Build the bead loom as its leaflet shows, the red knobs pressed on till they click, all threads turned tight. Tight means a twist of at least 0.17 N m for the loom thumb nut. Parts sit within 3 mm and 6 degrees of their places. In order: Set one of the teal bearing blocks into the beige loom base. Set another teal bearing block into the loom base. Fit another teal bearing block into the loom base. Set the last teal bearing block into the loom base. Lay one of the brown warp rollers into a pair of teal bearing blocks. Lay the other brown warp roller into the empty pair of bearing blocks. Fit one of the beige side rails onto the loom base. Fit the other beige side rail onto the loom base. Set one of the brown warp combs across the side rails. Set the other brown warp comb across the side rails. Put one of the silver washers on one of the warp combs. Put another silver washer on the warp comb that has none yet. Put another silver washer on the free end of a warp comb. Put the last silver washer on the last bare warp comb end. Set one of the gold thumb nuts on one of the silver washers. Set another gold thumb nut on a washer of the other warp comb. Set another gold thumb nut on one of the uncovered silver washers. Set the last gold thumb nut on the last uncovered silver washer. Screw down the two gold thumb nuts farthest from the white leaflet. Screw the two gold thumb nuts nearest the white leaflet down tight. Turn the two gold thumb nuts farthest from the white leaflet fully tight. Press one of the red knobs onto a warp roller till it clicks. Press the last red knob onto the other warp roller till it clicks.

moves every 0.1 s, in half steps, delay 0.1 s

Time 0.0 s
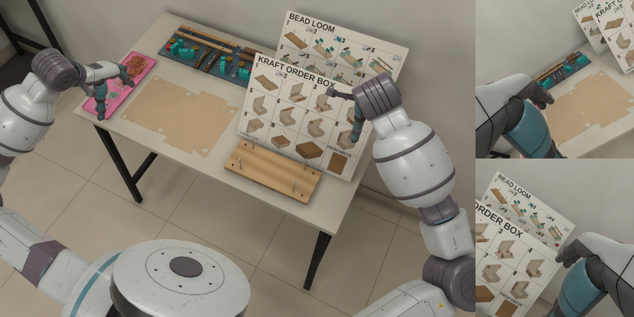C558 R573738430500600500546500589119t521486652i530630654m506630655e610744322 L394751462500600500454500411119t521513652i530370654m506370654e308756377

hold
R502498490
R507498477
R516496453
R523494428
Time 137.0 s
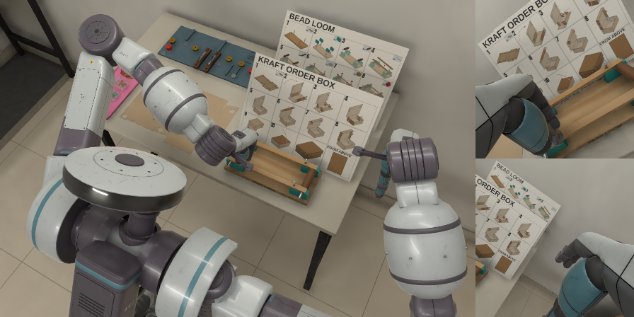C558 R582734388500600500546500589119t521486652i530630654m506630655e580745271 L491791431500600501454501411000t521453653i524430655m508446591e394712482

L501510497499502498500
L502510499
L500510500
L500510500
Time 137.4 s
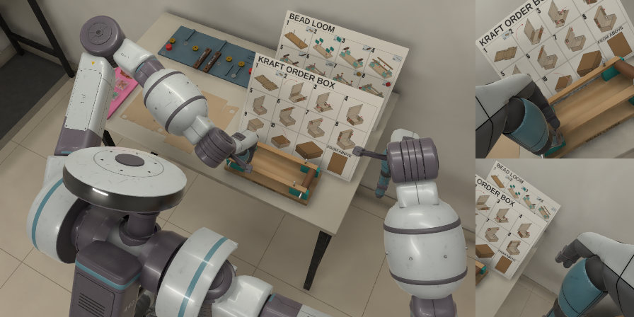C558 R582734388500600500546500589119t521486652i530630654m506630655e580745271 L491793430501600501453501412000t521455653i525429655m508446593e394714482

L500510500
L500510500
L500510500
L500508500
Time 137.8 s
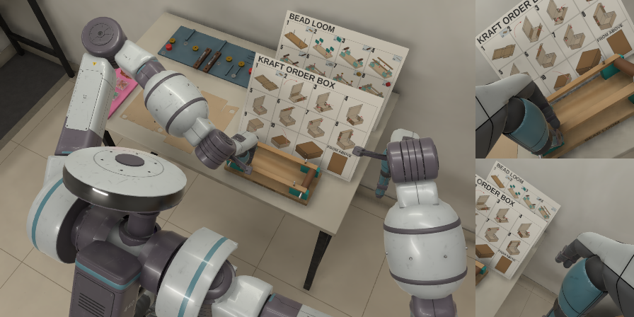C558 R582734388500600500546500589119t521486652i530630654m506630655e580745271 L491795430501600501453501412000t521455653i525429655m508446593e395715483

hold
hold
L498492501t500503500i499496500e495490498
L494476505t500506500i498492499e485482496
L484456514t500509500i498488499e466472493
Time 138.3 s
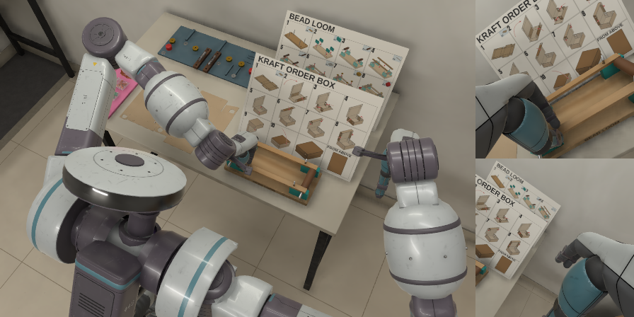C558 R582734388500600500546500589119t521486652i530630654m506630655e580745271 L491795431501600501453501412000t521456653i524428655m508446593e395715483

L473444523t500511500i498489500
L458450539t500511500i499490500
L448466554t500511500i499491500
L441484568t500511500i499490500e387508503
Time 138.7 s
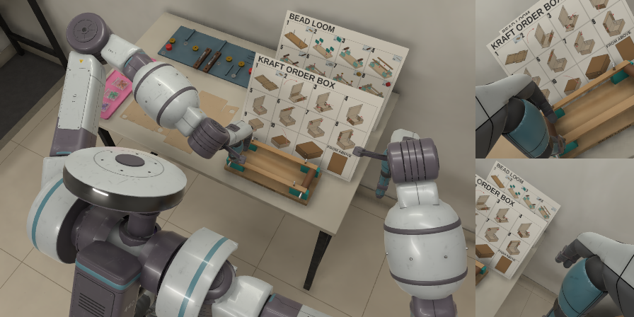C558 R582734387500600500546500589119t521486652i530630654m506630655e580745271 L486785435501600501453501412017t521468653i523415655m508445593e384710482

L438494576t500511500i499490500e383514498
L441498579501500502500t500511500i499490500e388520495
L445498582t500511500i499489500e394530493
L449500587t500511500i500489500e398530489
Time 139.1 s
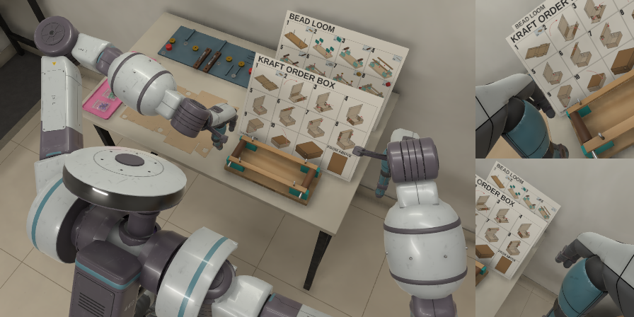C558 R582734388500600500546500589119t521486652i530630654m506630655e580745271 L474783450501600501453501412037t521482653i521402654m508446593e360713482

L455500590t500511500i500489500e406530485
L458500591t500511500i500490500e416528483
L461502590t500511500i500490500e425530483
L465500593t500511500i500490500e433524482
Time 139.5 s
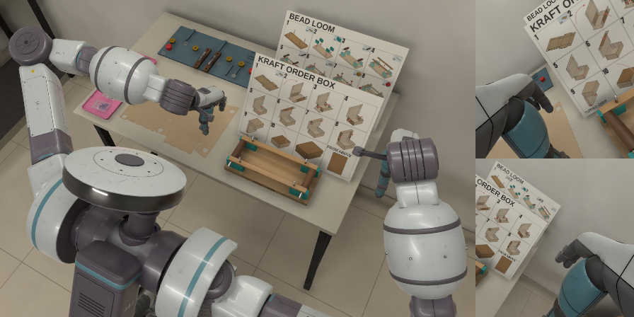C558 R581734388500600500546500589119t521486652i530630654m506630655e580745271 L464783468500600501453501412059t521496654i521387655m508446593e341720479

L468500594t501511499i501490499e444524483
L471498596t501510498i501491498e451520485
L475502595t500506499e459520488
L477506596e467520491
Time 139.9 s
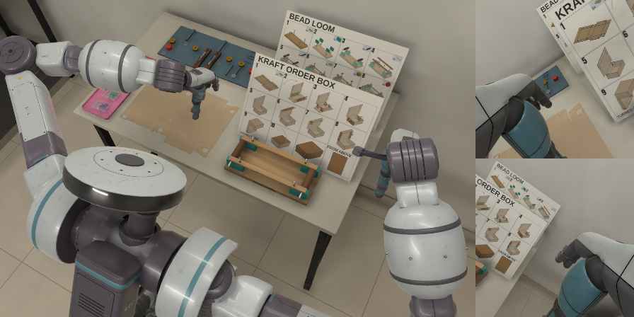C558 R582734388500600500546500589119t521486652i530630654m506630655e580745271 L457783487500600501453500412080t522510653i522374654m508446593e329725476

L479514595e480520494
L482520596e483520497
L484526595502500499500e491522500
L486526596e496518502
